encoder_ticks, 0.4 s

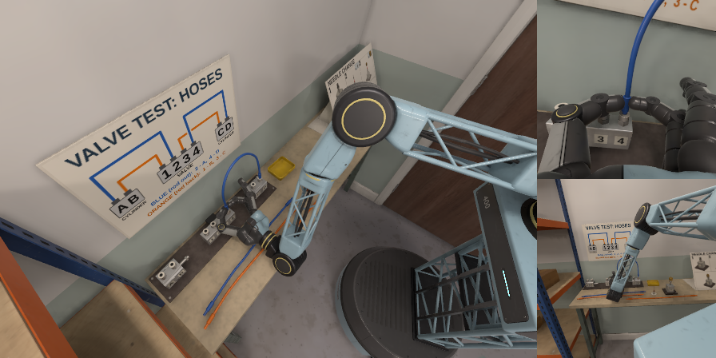R joints 6 79 27 100 19 -98 59, 879 64 98, 93 -37 3, -37 -92 10, 4, tips 0 -15 157, 30 95 176, 0 13 159, -30 106 172. Torso joints 619. Camera 624 401 831, 16 -55 -82, -96 -30 1
2119,2941,2353,3187,2260,933,2715,4,0,-15,157,30,95,176,0,13,159,-30,106,172,619

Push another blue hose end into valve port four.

2117,2952,2350,3178,2258,934,2717,0,0,2,146,30,95,176,0,-14,141,-30,109,169,619
